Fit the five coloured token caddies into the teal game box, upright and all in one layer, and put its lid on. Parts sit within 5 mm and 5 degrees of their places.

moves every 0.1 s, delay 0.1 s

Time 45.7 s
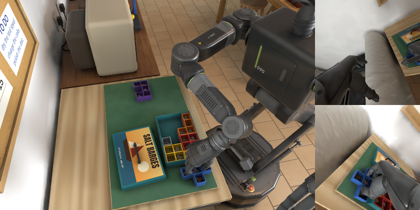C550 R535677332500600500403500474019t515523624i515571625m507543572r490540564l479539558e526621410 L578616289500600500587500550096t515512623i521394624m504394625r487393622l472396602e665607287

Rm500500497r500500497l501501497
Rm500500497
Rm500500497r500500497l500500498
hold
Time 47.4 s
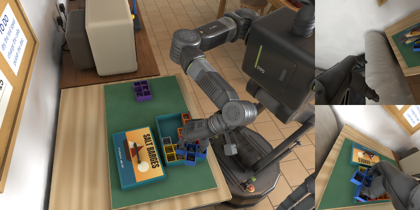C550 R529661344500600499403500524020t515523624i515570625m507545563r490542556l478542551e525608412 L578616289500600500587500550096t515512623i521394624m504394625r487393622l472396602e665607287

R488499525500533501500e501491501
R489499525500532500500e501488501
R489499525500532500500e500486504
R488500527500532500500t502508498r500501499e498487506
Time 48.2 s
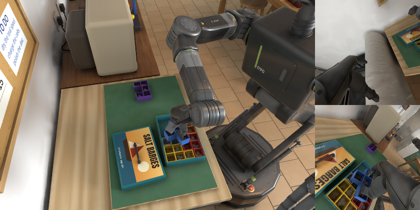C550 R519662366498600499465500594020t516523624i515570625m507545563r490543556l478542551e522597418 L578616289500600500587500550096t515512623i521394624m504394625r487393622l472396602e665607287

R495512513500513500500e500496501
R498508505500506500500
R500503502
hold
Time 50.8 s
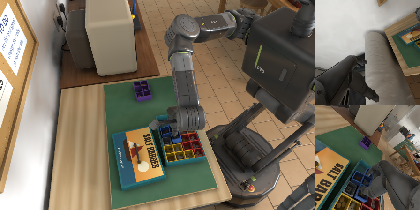C550 R516669370500600502479498598020t516523625i515570625m507545563r490543556l478542551e522598418 L578616289500600500587500550096t515512623i521394624m504394625r487393622l472396602e665607287

R500489502
R500491501
hold
hold
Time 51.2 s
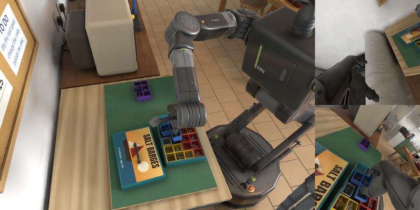C550 R516666370500600502479498598020t516523625i515570625m507545563r490543556l478542551e522597418 L578616289500600500587500550096t515512623i521394624m504394625r487393622l472396602e665607287

hold
R500492502t500508498e504490498
R501488502e507483497
R502493502500500503500
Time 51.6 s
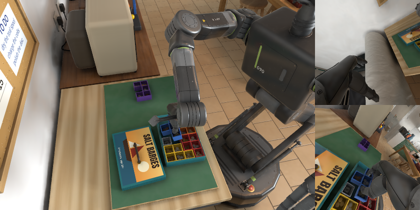C550 R516664370500600502479498598020t516523624i515570625m507545563r490543556l478542551e524593418 L578616289500600500587500550096t515512623i521394624m504394625r487393622l472396602e665607287

R502503502499500506500
R502506502497499512500
R503504502496498517500e502497499
R503503502497499514500e500503498
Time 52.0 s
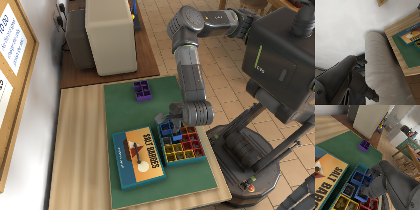C550 R516666371488599499478498598020t516523624i515570625m507545563r490543556l478542551e524592418 L578616289500600500587500550096t515512623i521394624m504394625r487393622l472396602e665607287

R503504501498500508500
R501503501499500504500
R500499501
R500499502500500500500
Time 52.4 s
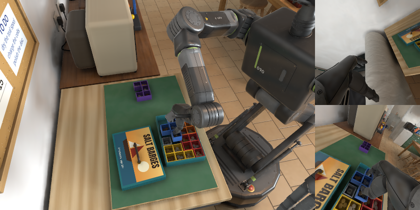C550 R517667370477597497478498598020t516523624i515570625m507545563r490543556l478542551e525592417 L578616289500600500587500550096t515512623i521394624m504394625r487393622l472396602e665607286

hold
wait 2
Re499504499
R500500501501501501500e498509499
R500501501e499508498
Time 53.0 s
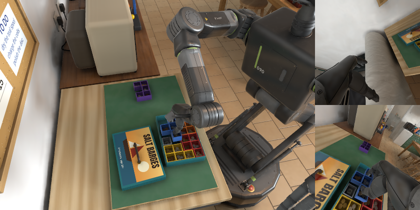C550 R517667371477597497478498598020t516523624i515570625m507545563r490543556l478542551e524593417 L578616289500600500587500550096t515512623i521394624m504394625r487393622l472396602e665607286

R501501500e500505498
R501502501e499506499
R501503501e498508500
R500503502e498507500
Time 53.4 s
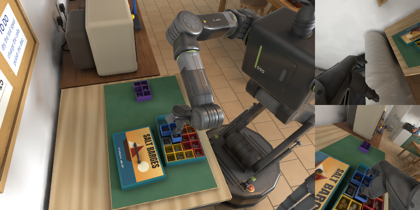C550 R517668370476597498479497598020t516523624i515570625m507545563r490543556l478542551e523596417 L578616289500600500587500550096t515512623i521394624m504394625r487393622l472396602e665607287

R500505502
R500505501
R500504500
R501504500
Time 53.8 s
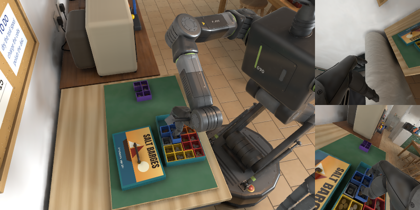C550 R517671370476597498479497598020t516523624i515570625m507545563r490543556l478542551e523598417 L578616289500600500587500550096t515512623i521394624m504394625r487393622l472396602e665607287

R501504500e499509498
R501504500e499510498
R500504500
R500504500
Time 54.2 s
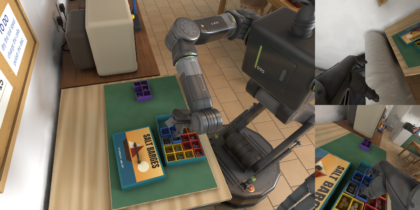C550 R517673370476597498479497598020t516523624i515570625m507545563r490543556l478542551e523601416 L578616289500600500587500550096t515512623i521394624m504394625r487393622l472396602e665607287

R500505501t499508499e499509498
R500505501e499510498
R500505501e499508499
R501504501
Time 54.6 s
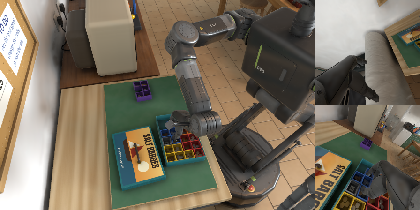C550 R517675370476597498479497598020t515523624i515570625m507545563r490543556l478542551e522604416 L578616289500600500587500550096t515512623i521394624m504394625r487393622l472396602e665607287

hold
hold
R500499501
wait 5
Rt500504499i500496499
R500498501t501500500i500499500
Rt500499500i500501500
Rt500498500i500502500
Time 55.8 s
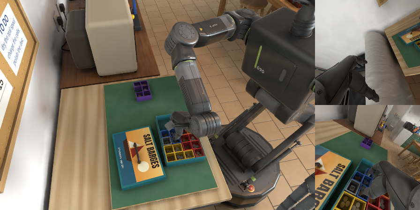C550 R517676370476597498479497598022t515522625i515572625m507545563r490543556l478542551e522605416 L578616289500600500587500550096t515512623i521394624m504394625r487393622l472396602e665607286

Rt500498500i500502500
Rt500497500i500502500
Rt500494500i500505500m500499504r500498504l501498502
Rt500495500m500499506l501497503
Rm500500506r500498507l500498505
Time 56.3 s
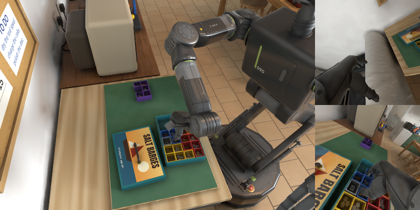C550 R517676370476597498479497598028t515517625i515576625m507544565r490542558l479540552e522605416 L578616289500600500587500550096t515512623i521394624m504394625r487393622l472396602e665607286

Rt500501500i500499500m500500506
R501495501t500498500i500502500m500499505l501500503
R501488501m500499504r500500502l501500502
R498477507500499500500i500503500r500500502e503474504
